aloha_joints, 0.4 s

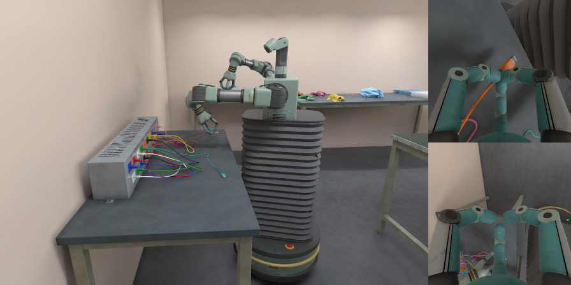R joints 143 72 -116 120 -124 116 24, 423 -412 267, 36 -13 -93, -87 31 -38, 13, tips 0 -14 132, 12 7 132, -13 8 133. L joints 93 8 -107 77 -81 98 -136, 417 -29 43, -52 -11 -85, -83 -19 53, 0, tips 0 7 132, 7 -2 132, -6 -1 133. Torso joints 280. Base. Camera 11 1543 487, 24 -92 -30, -97 -24 -2
[1.626, 0.136, -1.868, 1.343, -1.421, 1.718, -2.378, 0.00, 0.000, 0.007, 0.132, 0.007, -0.002, 0.132, -0.006, -0.001, 0.133, 2.502, 1.260, -2.026, 2.088, -2.160, 2.032, 0.427, 0.09, 0.000, -0.014, 0.132, 0.012, 0.007, 0.132, -0.013, 0.008, 0.133, 0.280, 0.000, 0.000, 0.000]

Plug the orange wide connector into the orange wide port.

[1.602, 0.208, -1.775, 1.818, -1.449, 1.491, -1.887, 0.13, 0.000, -0.010, 0.117, -0.016, 0.010, 0.108, 0.019, 0.011, 0.106, 2.501, 1.259, -2.026, 2.088, -2.160, 2.032, 0.428, 0.09, 0.000, -0.015, 0.132, 0.012, 0.007, 0.132, -0.012, 0.008, 0.133, 0.280, 0.000, 0.000, 0.000]
